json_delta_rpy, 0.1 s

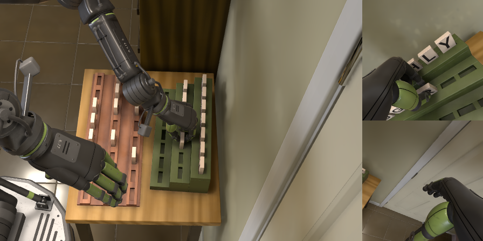R 454 -158 489, 0 0 -100, 100 0 0, 96, tips 15 -12 123, 21 106 124, 4 106 125, -13 107 122, -28 104 102. L 596 194 84, 6 1 -100, -99 -9 -6, 0, tips 15 -37 124, 16 -57 125, 7 -45 63, -10 -43 56, -22 -42 51. Base. Camera 614 -509 1235, -2 55 -83, 99 13 6

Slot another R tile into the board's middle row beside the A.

{"left": {"thumb": {"thumb_x": -1.0, "thumb_y": 8.5, "thumb_z": 2.9}, "index": {"index_x": -1.6, "index_y": -6.8, "index_z": 3.2}}}
